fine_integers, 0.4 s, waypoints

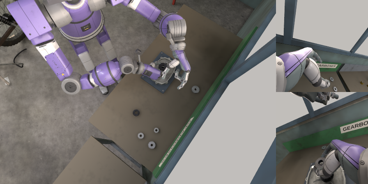R 417 264 119, -18 78 -60, 98 22 0, 25, tips 15 19 124, 15 72 125, 6 45 63, -10 43 56. L 552 202 304, 35 -74 -58, -91 -42 0, 43, tips 15 -7 124, 15 -87 125, 6 -43 74, -10 -40 66. Base. Camera 711 -52 1081, -24 13 -96, 49 87 -1
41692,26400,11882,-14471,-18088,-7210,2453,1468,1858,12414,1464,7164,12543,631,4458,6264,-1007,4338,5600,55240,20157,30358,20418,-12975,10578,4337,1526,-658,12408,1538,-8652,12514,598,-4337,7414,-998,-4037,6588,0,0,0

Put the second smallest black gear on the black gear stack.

41771,26463,11188,-14459,-18097,-7210,987,1573,3316,12128,1661,5670,12230,629,4462,6342,-1003,4265,5656,55238,20153,30350,20418,-12975,10578,4394,1536,-653,12405,1542,-8658,12511,599,-4339,7425,-1000,-4036,6598,-1,3,0
